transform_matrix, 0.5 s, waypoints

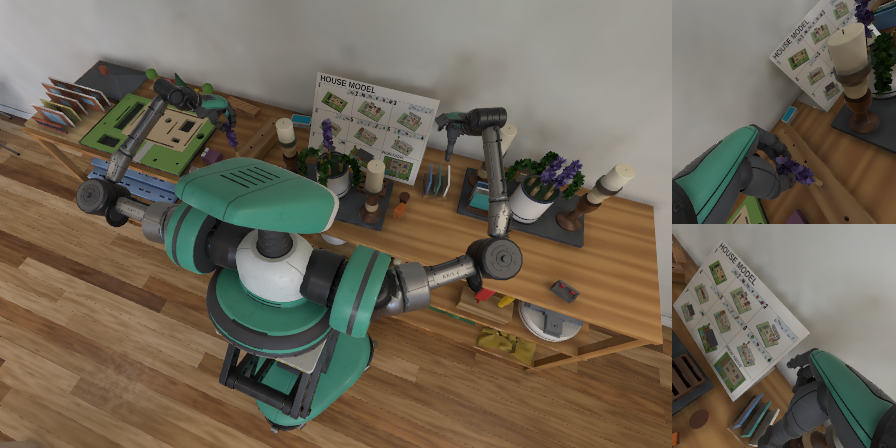R 613 -273 1032, -4 10 -99, 91 42 0, 72, tips 15 -12 123, 15 106 124, 6 43 75, -10 40 66, -21 39 60. L 454 398 1011, 0 -1 -100, -94 33 0, 17, tips 16 -36 125, 22 -69 127, 3 -67 126, -10 -40 66, -22 -39 59. Base. Camera -168 -256 1815, 45 20 -87, 37 -93 -2
right matrix: -0.414 0.910 -0.038 0.613 0.905 0.415 0.095 -0.273 0.102 0.005 -0.995 1.032; gripper: 0.072; thumb: 0.015 -0.012 0.123; index: 0.015 0.106 0.124; middle: 0.006 0.043 0.075; ring: -0.010 0.040 0.066; little: -0.021 0.039 0.060
left matrix: -0.334 -0.943 0.002 0.454 -0.943 0.334 -0.007 0.398 0.006 -0.004 -1.000 1.011; gripper: 0.017; thumb: 0.016 -0.036 0.125; index: 0.022 -0.069 0.127; middle: 0.003 -0.067 0.126; ring: -0.010 -0.040 0.066; little: -0.022 -0.039 0.059
base: 0.000 0.000 0.000

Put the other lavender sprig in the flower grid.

right matrix: -0.414 0.910 -0.036 0.613 0.905 0.415 0.095 -0.273 0.102 0.007 -0.995 1.031; middle: 0.007 0.044 0.075; ring: -0.010 0.041 0.065; little: -0.022 0.040 0.059
left matrix: -0.346 -0.938 0.003 0.478 -0.938 0.346 -0.007 0.398 0.006 -0.005 -1.000 1.098; gripper: 0.001; thumb: 0.016 -0.043 0.123; index: 0.022 -0.067 0.126; middle: 0.003 -0.064 0.125; ring: -0.010 -0.041 0.066; little: -0.021 -0.039 0.059
